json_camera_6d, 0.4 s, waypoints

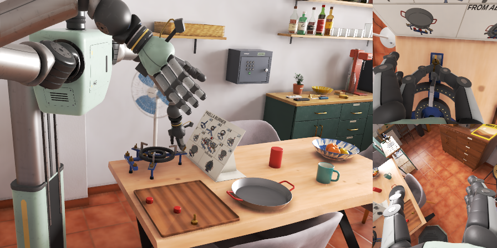R 23 -81 771, 76 62 20, -14 46 -87, 126, tips 0 -75 145, 23 74 147, 0 74 147, -23 74 147. L -29 129 1910, 15 84 51, 41 42 -81, 0, tips 0 7 143, 23 -78 145, 0 -7 146, -23 -78 145. Base. Camera 789, 6 -95 -29
{"right": {"position": [0.023, -0.081, 0.771], "rotation": [0.634, -0.636, -0.440, -0.142, 0.463, -0.875], "gripper": 0.126, "thumb": [0.000, -0.075, 0.145], "index": [0.023, 0.074, 0.147], "middle": [0.000, 0.074, 0.147], "ring": [-0.023, 0.074, 0.147]}, "left": {"position": [-0.029, 0.129, 1.910], "rotation": [0.901, -0.328, 0.284, 0.409, 0.423, -0.809], "gripper": 0.000, "thumb": [0.000, 0.007, 0.143], "index": [0.023, -0.078, 0.145], "middle": [0.000, -0.007, 0.146], "ring": [-0.023, -0.078, 0.145]}, "base": [0.000, 0.000, 0.000]}

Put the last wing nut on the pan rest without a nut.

{"right": {"position": [0.022, -0.081, 0.771], "rotation": [0.634, -0.636, -0.440, -0.142, 0.463, -0.875], "gripper": 0.126, "thumb": [0.000, -0.075, 0.145], "index": [0.023, 0.074, 0.147], "middle": [0.000, 0.074, 0.147], "ring": [-0.023, 0.074, 0.147]}, "left": {"position": [-0.030, 0.133, 1.911], "rotation": [0.901, -0.327, 0.284, 0.408, 0.422, -0.809], "gripper": 0.000, "thumb": [0.000, -0.024, 0.122], "index": [0.023, -0.078, 0.145], "middle": [0.000, 0.042, 0.097], "ring": [-0.023, -0.078, 0.145]}, "base": [0.000, 0.000, 0.000]}
